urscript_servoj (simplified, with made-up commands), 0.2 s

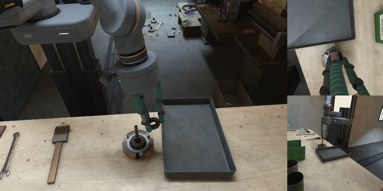R joints 10 -69 52 83 -10 38 -73, 473 400 135, 11 18 -98, 83 52 19, 38. Torso joints 938. Camera 828 383 568, -73 -1 -68, 4 100 -5
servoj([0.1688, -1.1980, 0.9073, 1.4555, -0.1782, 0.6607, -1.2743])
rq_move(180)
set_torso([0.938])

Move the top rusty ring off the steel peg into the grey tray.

servoj([0.1664, -1.2310, 0.9714, 1.4212, -0.1433, 0.5091, -1.1605])
rq_move(222)
